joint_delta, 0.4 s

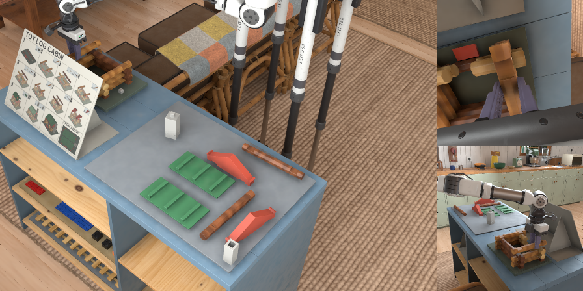R joints 73 97 -107 50 -73 82 -28, 684 -515 103, 0 2 -100, 5 -100 -2, 25. Torso joints 650. Base. Camera 1653 1036 1360, -55 -46 -70, -67 74 5

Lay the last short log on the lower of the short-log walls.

R498489496498495490500475 B500500500
